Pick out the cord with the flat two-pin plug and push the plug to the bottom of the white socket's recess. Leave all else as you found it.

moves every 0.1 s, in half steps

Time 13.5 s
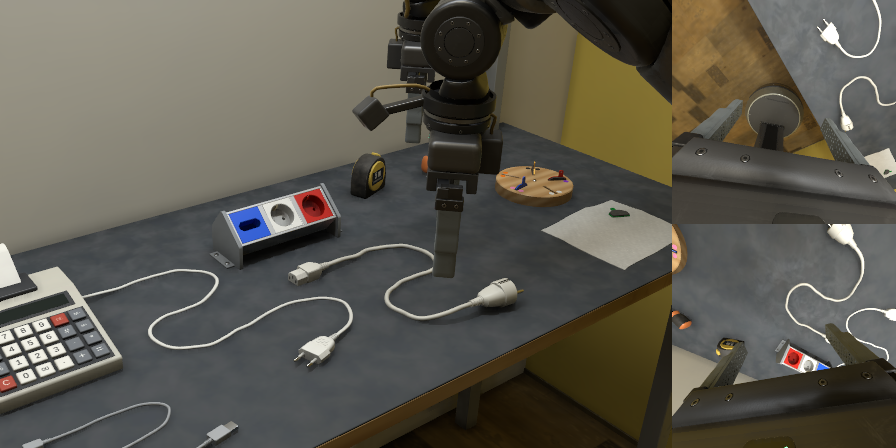C526 R530599539500600500486500401110e590509550 L528595440500600500514500599110e542514380

hold
hold
R501496506500498502500
R502492516497496506500
R505486527497492510500
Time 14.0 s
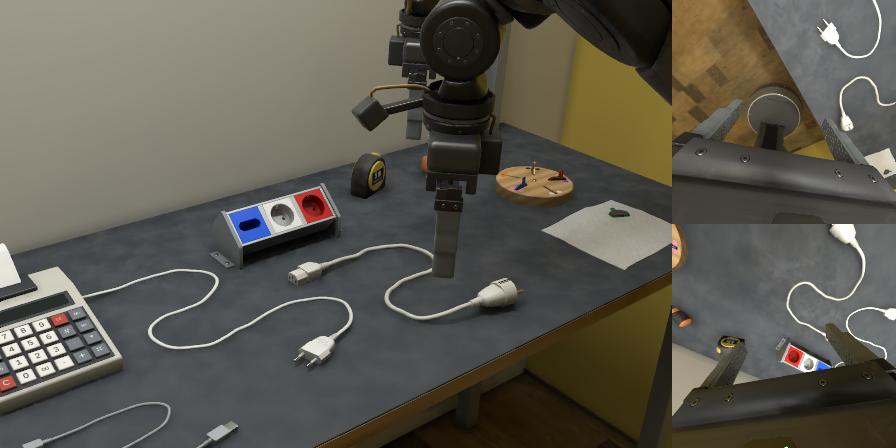C526 R530598541498600499488499401110e592509551 L528595440500600500514500599110e542514380

R508482535497488512500
R511480545494486515500e555496530
R512478552494484519500e567500535
R516476558493480523500e580508543
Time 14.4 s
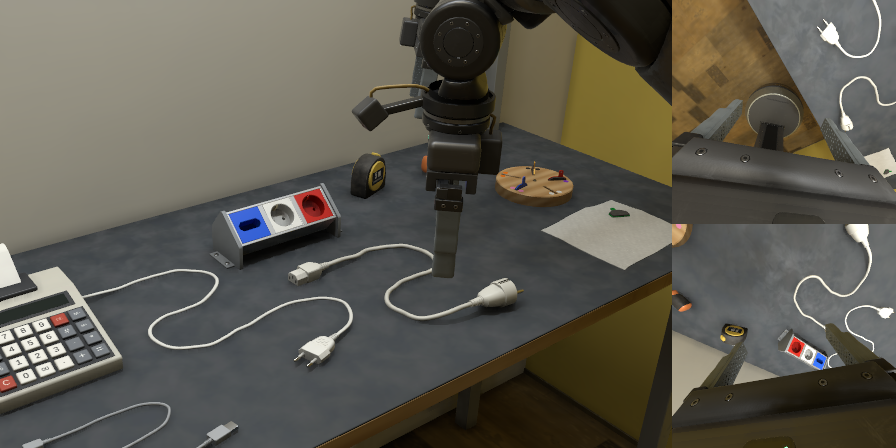C526 R532594550486599494499494400110e603509557 L528595440500600500514500599110e542514380

R520478559495474528500e587518550
R522482559495472532500e593526552
R520488557494468536500e597538555
R519494550496466538500e598554557
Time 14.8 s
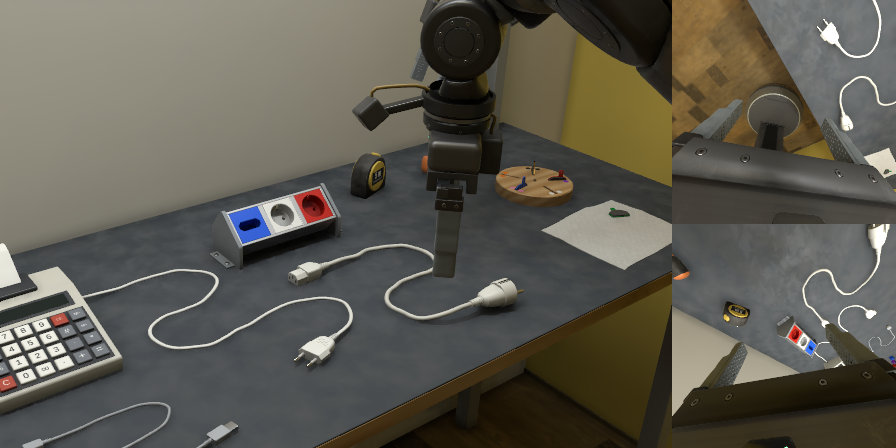C526 R536591562466593485521492403110e621514568 L528595440500600500514500599110e542514380

R516500542497462542500e594568557
R509506529499460546500e589582554
R498512516500458550500e577596551
R488516501502458553500e565608547
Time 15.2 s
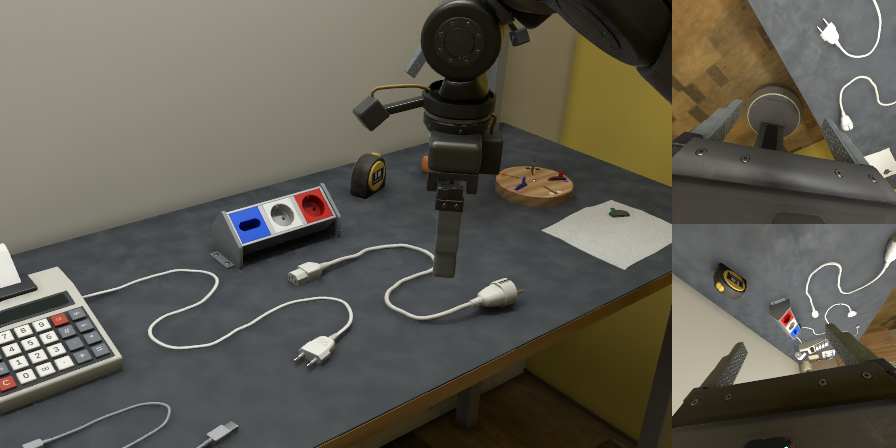C526 R537592567444578472549504413110e639531579 L528595440500600500514500599110e542514380

R479516488506460553500e548612541
R472518477508462553500e530616536
R463518470508464553500e515616530
R458518463511468549500e494608521
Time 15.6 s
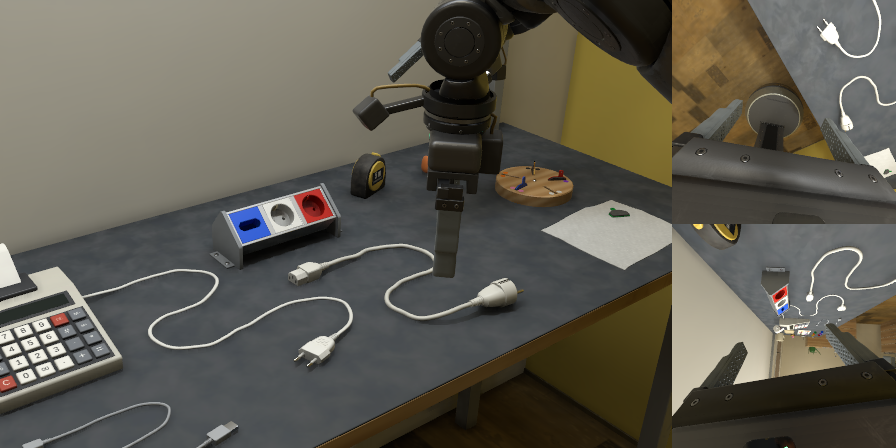C526 R531596563428555458564529429110e646554586 L528595440500600500514500599110e542514380

R451514452513470548500e478598516
R444508440515470548500e462590512
R442500427515470548500e453584507
R441494419515472546500e443572504 Le500500502
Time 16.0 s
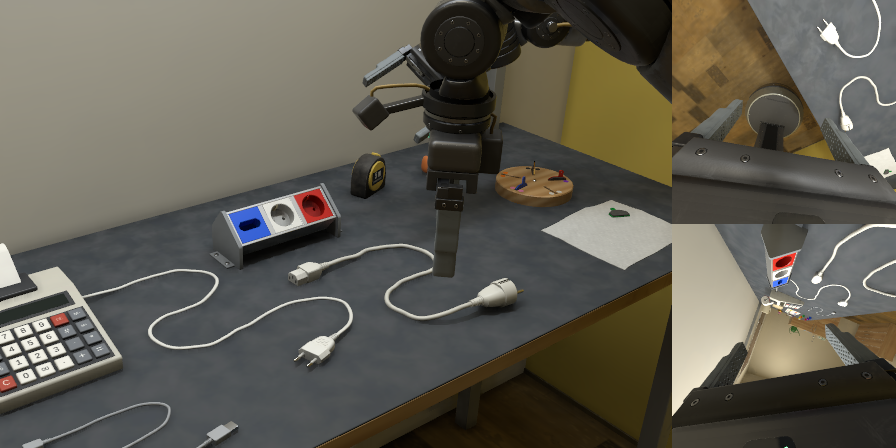C526 R520597550423535447563557447110e639572589 L528595440500600500514500599110e542514380

R441488413517472544500e436562499
R442478409519474544500e430546496
R450476410518476540500e432536493
R456472411518478538500e433528491
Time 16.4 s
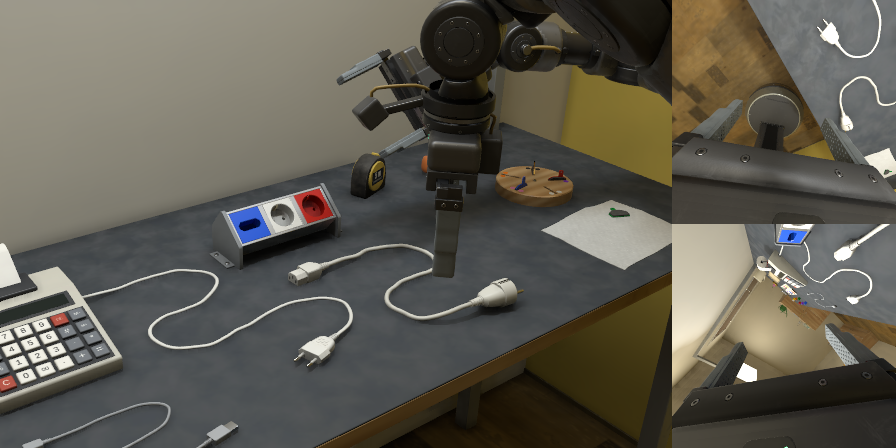C526 R509593532426520436550580467110e625583588 L528595440500600500514500599110e542514380

R463470413518480534500e433518489
R469472420517482532500e441508489
R474472429515484530500e449500490
R480478440512488523500e457498491
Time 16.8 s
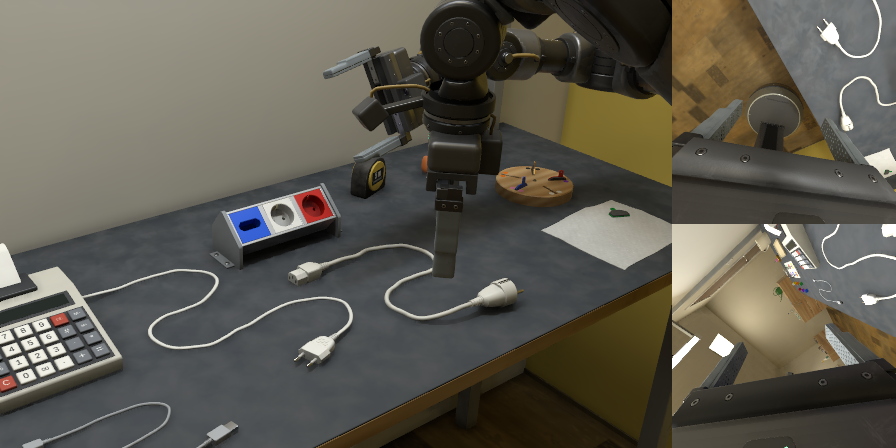C526 R503588516430512429535592482110e613585586 L528595440500600500514500599110e542514380

R485478450510490519500
R490484463508492515500
R495490475505496509500
R497494488504498504500
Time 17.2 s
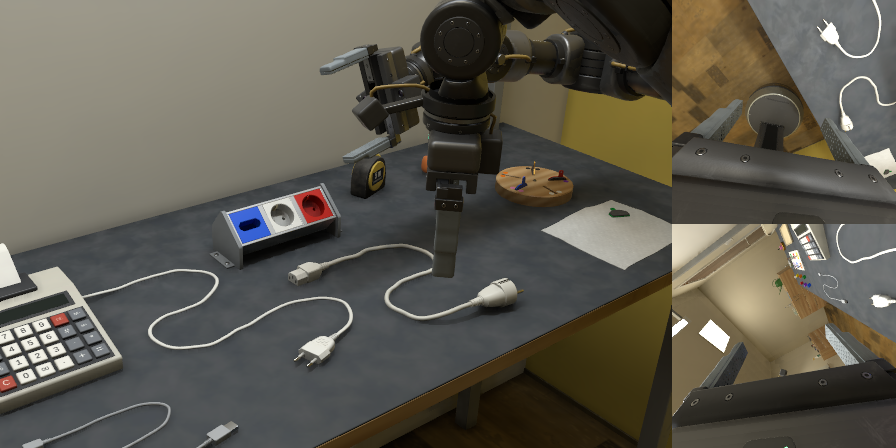C526 R501585509433510427527595488110e607586584 L528595440500600500514500599110e543514380

hold
hold
hold
R501506494506498505460
R500514486515496510460
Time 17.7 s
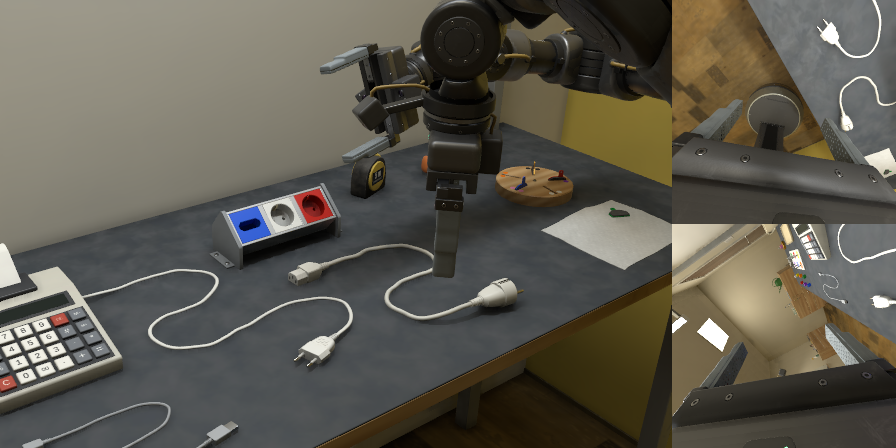C526 R501585509433510426526596490110e606586584 L528595440500600500514500599110e543514380

R501524472530494519460
R500534460543490527460
R502548446558484539460
R501558436569478546460e457490485
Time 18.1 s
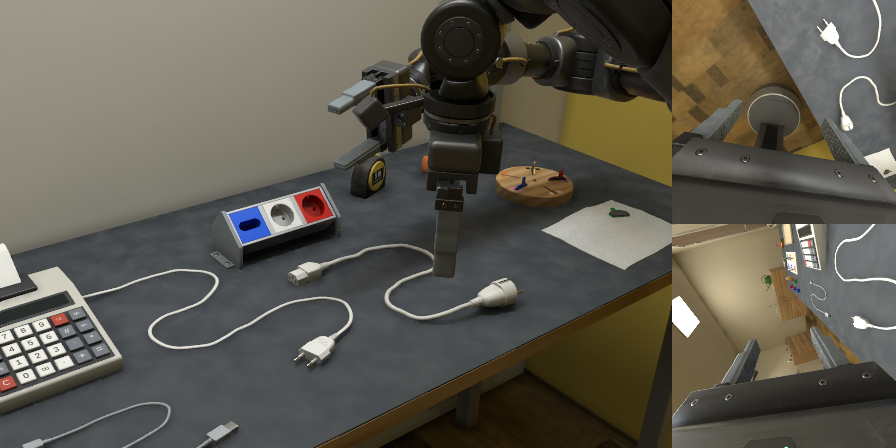C526 R501592501436519426507598519066e601586582 L528595440500600500514500599110e543514380

R504568430577472551468e450494480
R502572430580466555500e442492476
R503578432580460555500e439496471
R503580436578456555500
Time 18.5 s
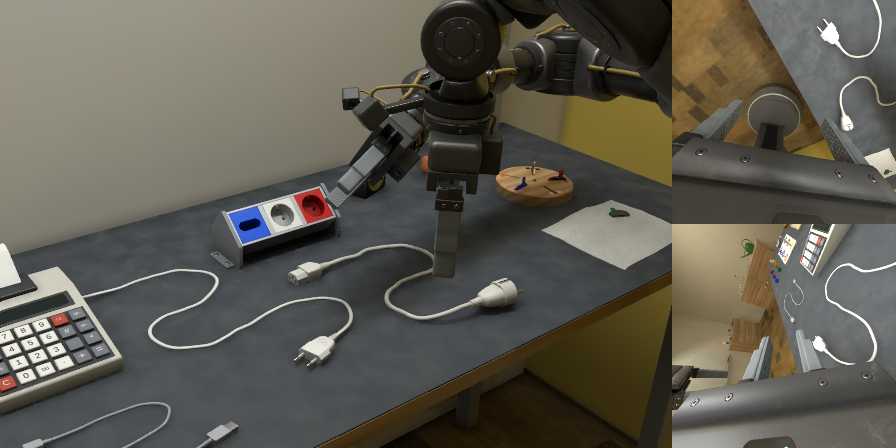C526 R501607488442537427464569563034e590584578 L528595440500600500514500599110e542514380

R504578442573454550500
R504576448567454548500
R502568460556458540500
R501556470545464533500
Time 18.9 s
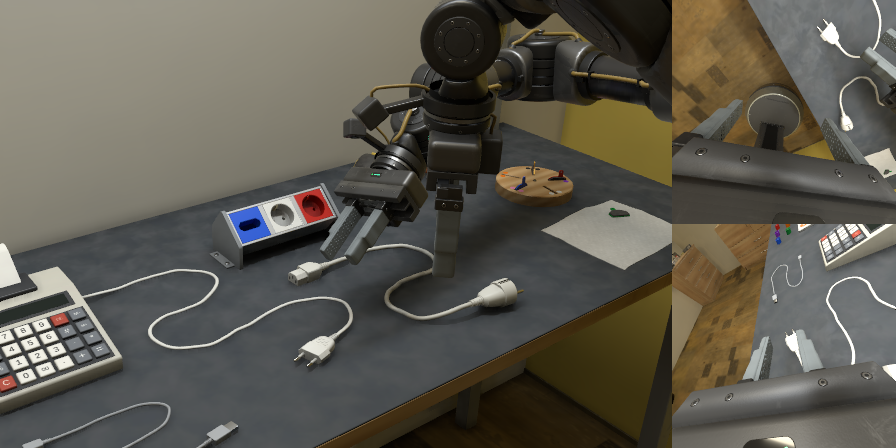C526 R502622477450552431428520567034e579585571 L528595440500600500514500599110e542514380

R502538482530474521500
R501522488519484512500
R503512494509492507500
R500506498
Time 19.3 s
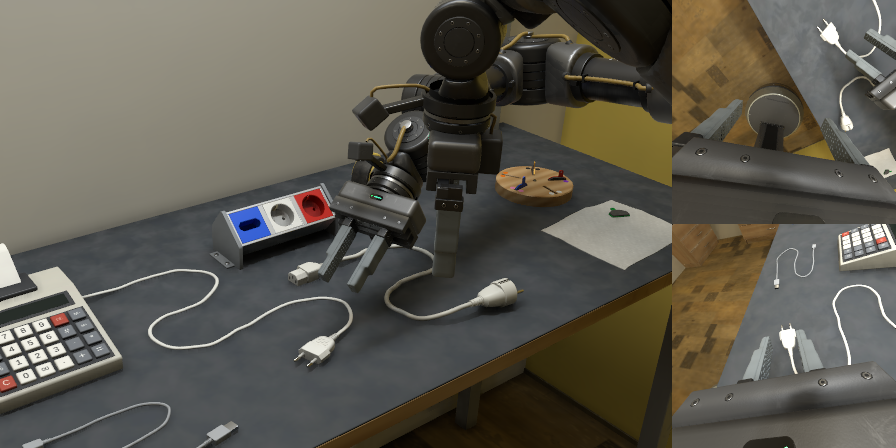C526 R502628474453557433419501558034e575585568 L528595440500600500514500599110e542514380

R500504500502500500500
hold
R500498498500500500500
hold
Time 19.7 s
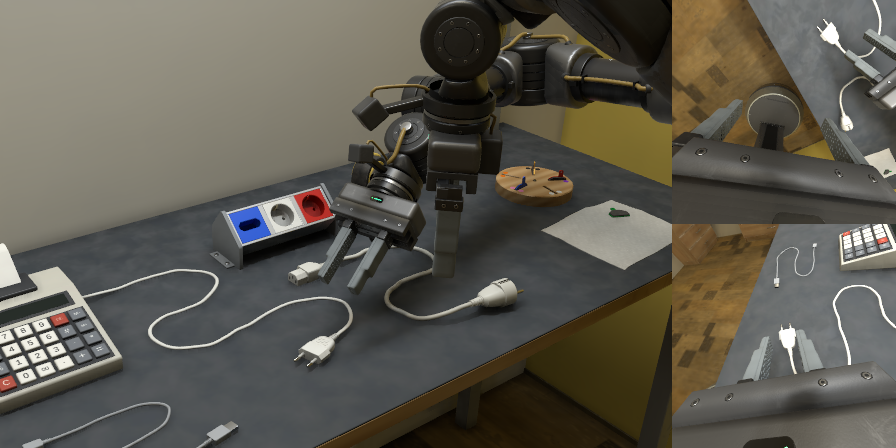C526 R502628474453557433418500558034e575585568 L528595440500600500514500599110e542514380

hold
hold
R500508500500500500483
R498520498
R497536494
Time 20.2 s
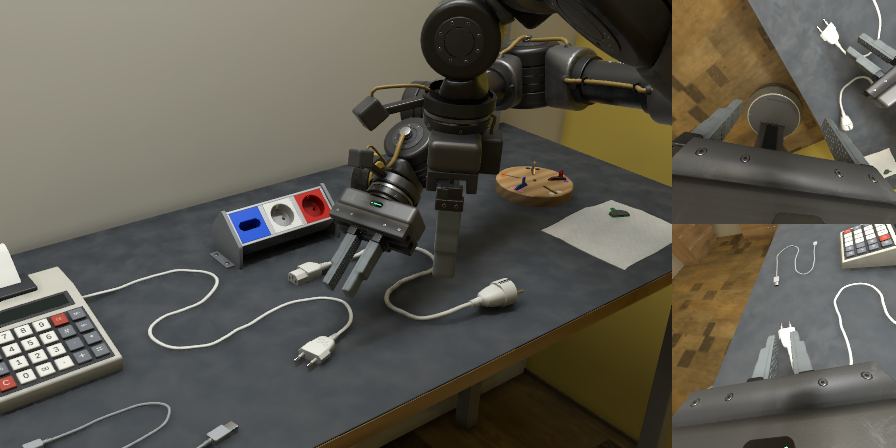C526 R502630474453557433418500558017e575586568 L528595440500600500514500599110e542514380

R495546491
R495554491
R495556491
R497548494
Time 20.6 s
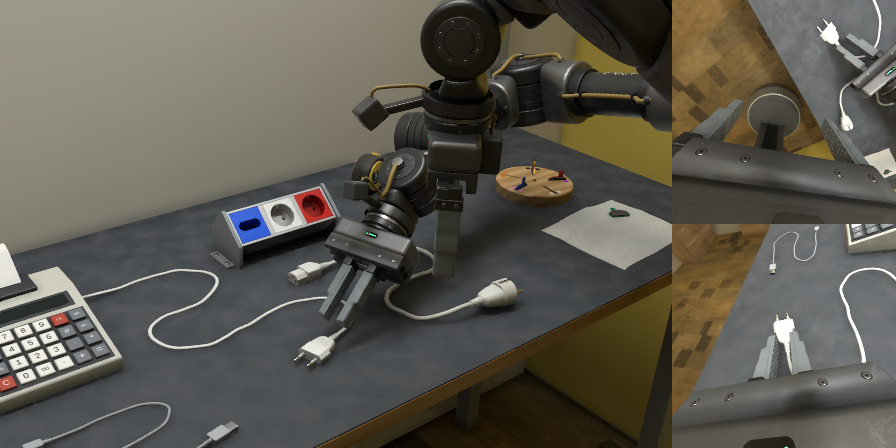C526 R500641472453557433418500558017e574592566 L528595440500600500514500599110e542514380

R498538496
R498524498
R500520498
hold
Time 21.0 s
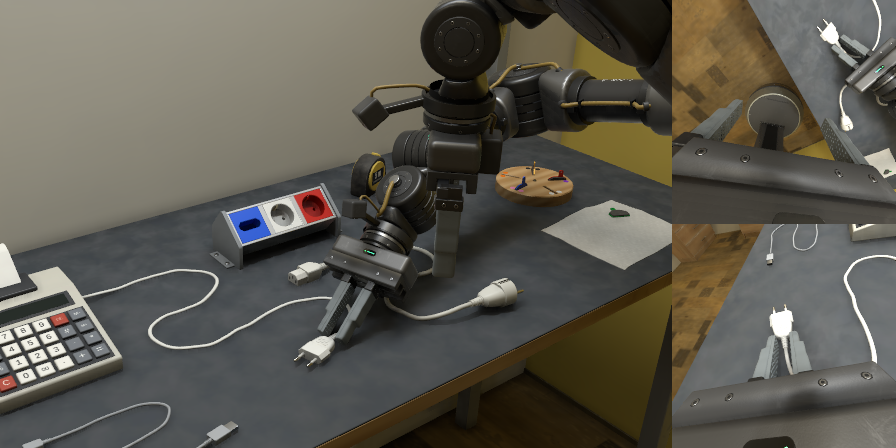C526 R500646472453557433418500558017e574596564 L528595440500600500514500599110e542514380

hold
hold
R498502500500500500483
hold
hold
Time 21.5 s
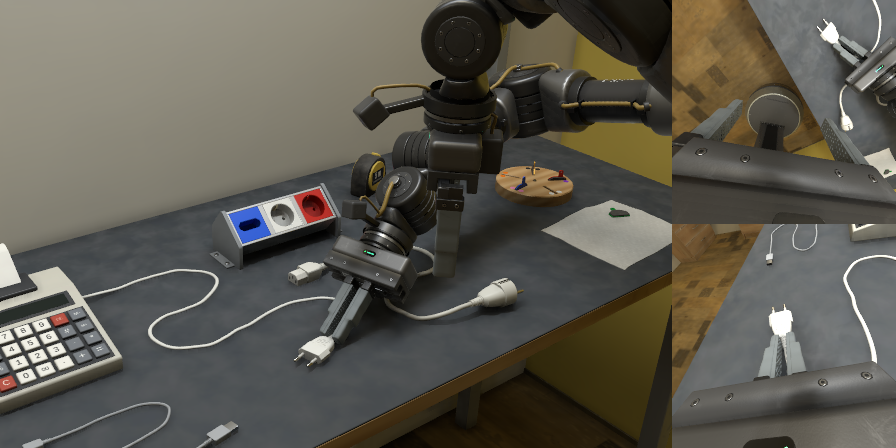C526 R500646472453557433418500558008e574596564 L528595440500600500514500599110e542514380

hold
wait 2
R500492502
R499482508500500498500
R496466518501506492500
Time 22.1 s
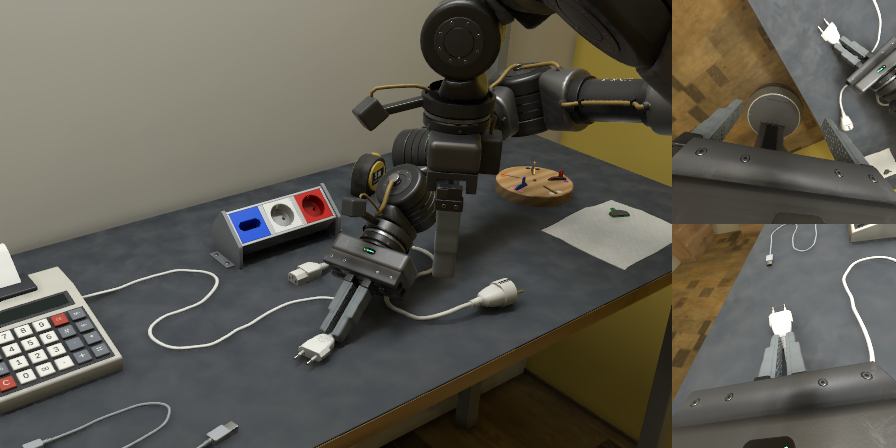C526 R500645472453557433418500558008e574596565 L528595440500600500514500599110e542514380

R495454530500512482500e493450507
R491446543500526464500
R488446553501538450500
R488450557502546444500
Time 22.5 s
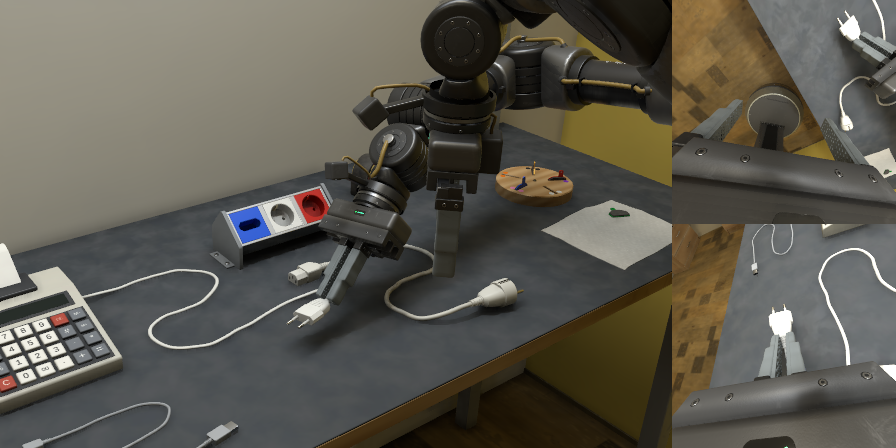C526 R498635480456567440431517570008e572584566 L528595440500600500514500599110e542514380

R488456557504552442500
R490462555506556444500
R490462555508560447500
R490464553509562451500
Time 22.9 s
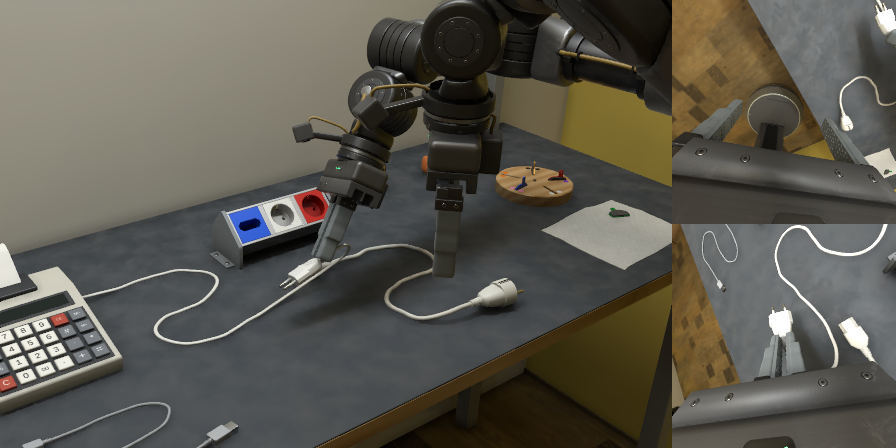C526 R496627492466584457472534590008e566571561 L528595440500600500514500599110e542514380

R490466551511564453500e465414452
R492466551515568457500e470398446
R490464553516568462500e473396439
R492468557518570466500e475406433
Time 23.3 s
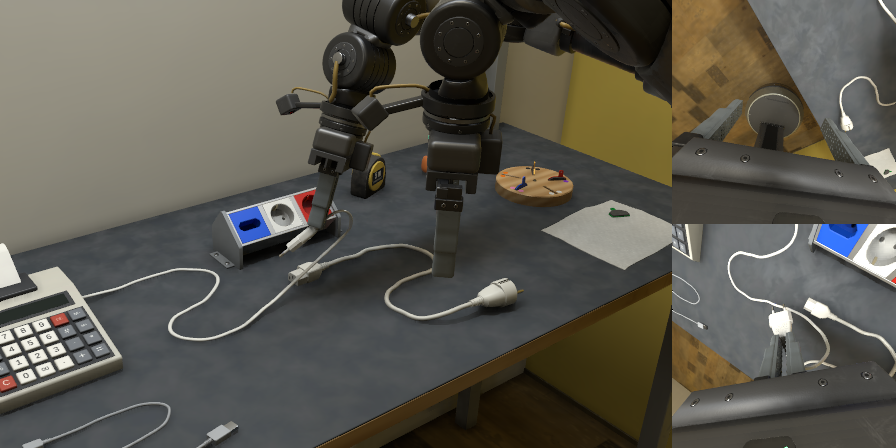C526 R494620502478595478525527593008e560553551 L528595440500600500514500599110e542514380

R489472563521570470500e476416425
R486480571523570474500e475430419
R484488575523566478500e473448417
R484502571520552484500e475472431
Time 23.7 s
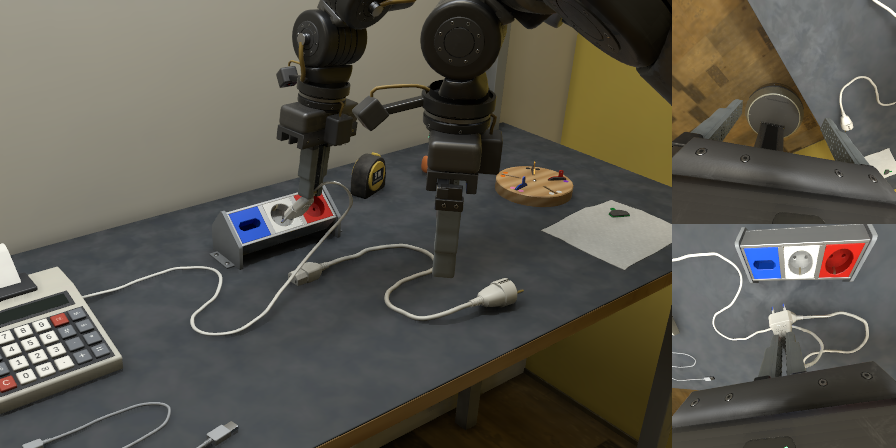C526 R492616516491600499569507572008e556539536 L528595440500600500514500599110e542514380

R485512561515536492500e477492451
R489516543508518497500
R493512527504506498500
R496508514
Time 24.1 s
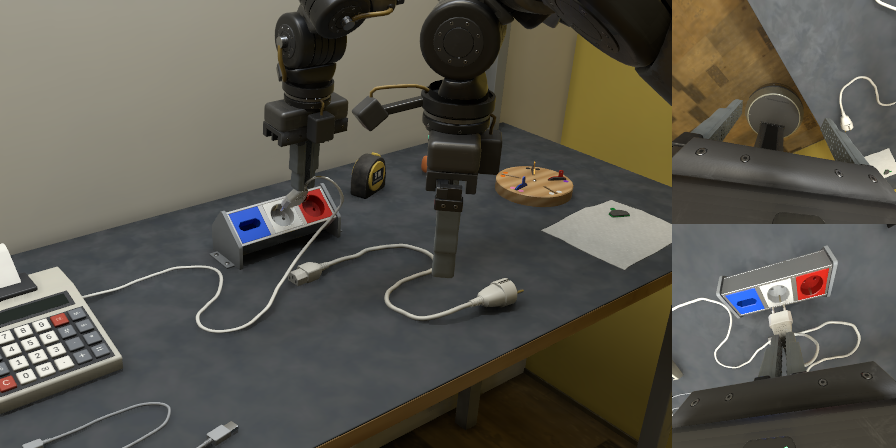C526 R489618526496600507580499559008e553538530 L528595440500600500514500599110e542514380

hold
hold
hold
R500500500
hold
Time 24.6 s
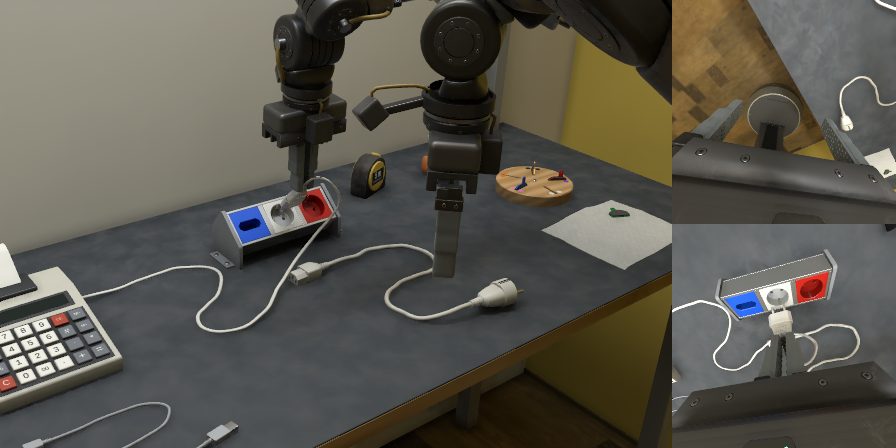C526 R489619526496600507580499560008e552539529 L528595440500600500514500599110e542514380

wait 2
R500502502
R500506504500502500500
R497512510502502500500
R493518511502502500500
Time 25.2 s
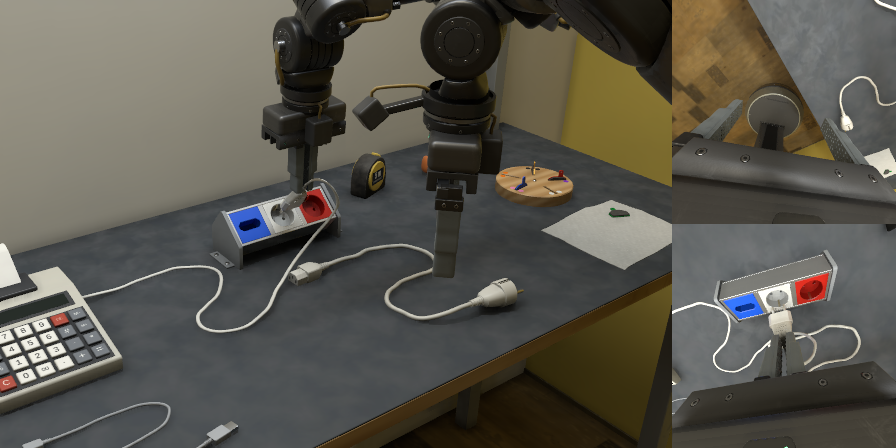C526 R489620527496600508581498559008e552540529 L528595440500600500514500599110e542514380

R491522513
R491520513
R495514510
R497508506
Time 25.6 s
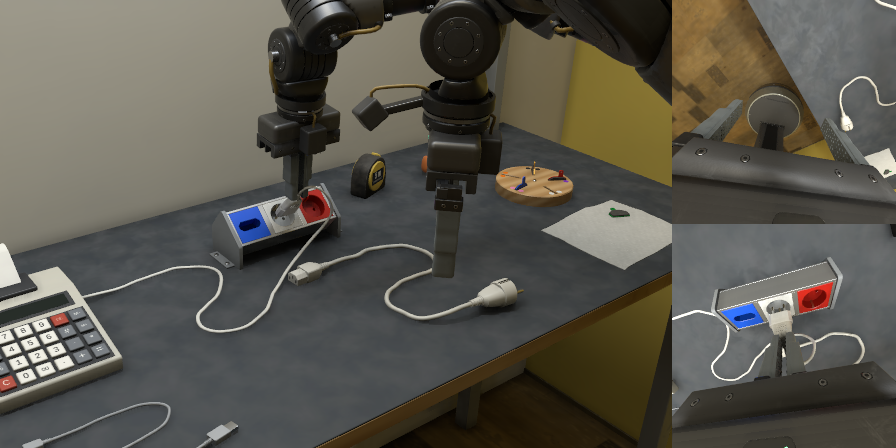C526 R487624530497600508581498559008e551543529 L528595440500600500514500599110e542514380

hold
R500502502
hold
hold
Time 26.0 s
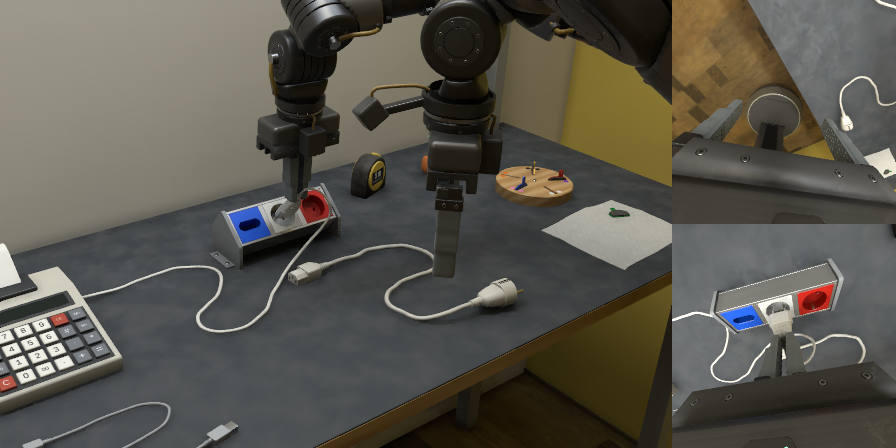C526 R487624530496600508581498559008e550544529 L528595440500600500514500599110e542514380

hold
hold
R498502500502502500500
R496506502504500502500
R496508504504500502500
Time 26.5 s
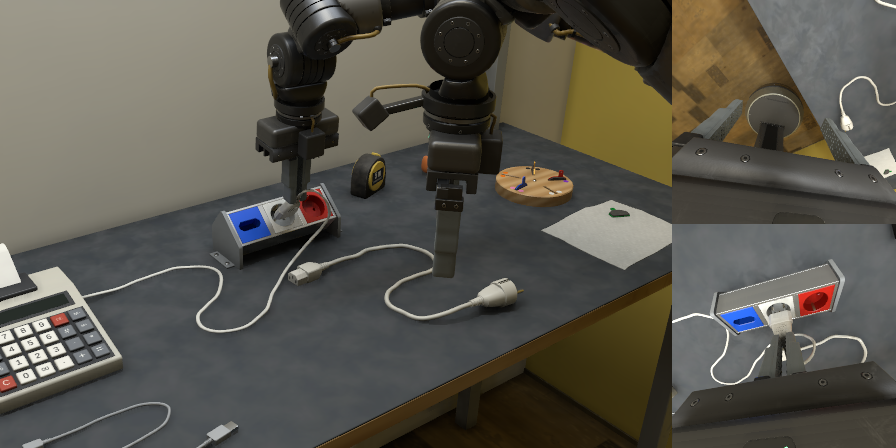C526 R486625530496599510581498558008e550544529 L528595440500600500514500599110e542514380

R495508506
R495508506
R495510506
R495508508
